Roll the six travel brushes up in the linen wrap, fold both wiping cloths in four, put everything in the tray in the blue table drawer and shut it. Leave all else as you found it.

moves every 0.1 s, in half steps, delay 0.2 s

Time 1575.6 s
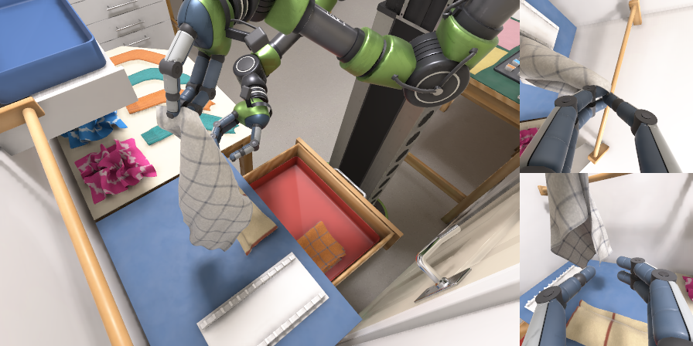C556 R477629354449514415414499552030t500476646i512523647m488523647e547584465 L469567324463553424470416456000t500503646i512495647m488495647e574584364

R508502486499510502500 L506488502500486500500
R509502484499510502500 L504488501500486500500
R506504485499510502500 L506490502500486500500
R506504485497508500500 L506488502500486500500
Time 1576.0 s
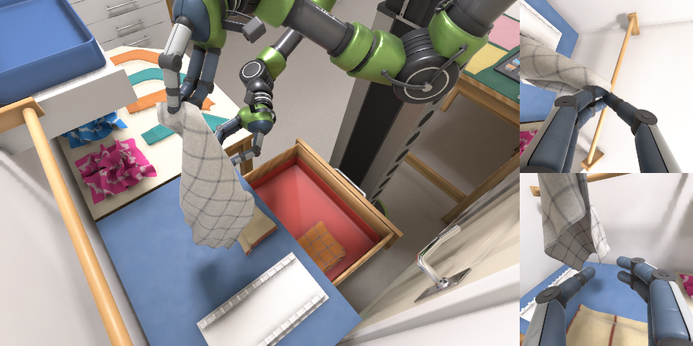C556 R478630352443513419418500557030t500476646i512523647m488523647e545584466 L469565324471553420474416453000t500503646i512495647m488495647e570582365

R508504486497508500500 L506490502500486500500
R508502486499508502500 L504490501500486500500
R507502490499508502500 L504490501500490500500
R505502493 L504494501500492500500
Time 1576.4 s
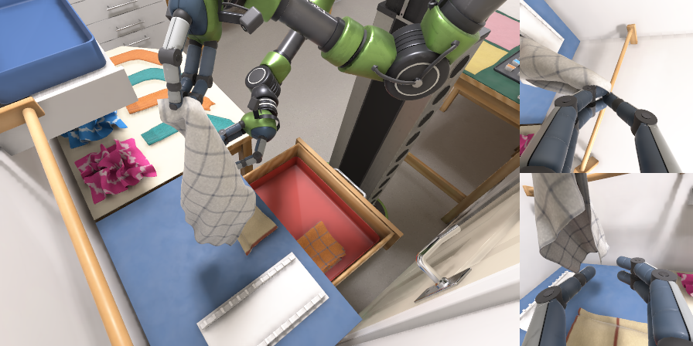C556 R478630349438511422421500562030t500476646i512523647m488523647e543585466 L470563324478553418478416451000t500503646i512495647m488495647e565581366

L504496501
hold
hold
hold
